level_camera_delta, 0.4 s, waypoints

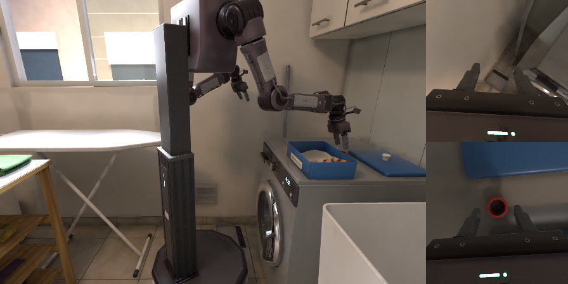R 614 338 1029, 31 95 0, 1 0 -100, 60. L 204 175 1503, 41 85 33, 53 8 -85, 60. Base. Camera 407, 0 30 95, 100 0 0

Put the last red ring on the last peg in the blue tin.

R505542500 L500500500 B500500500
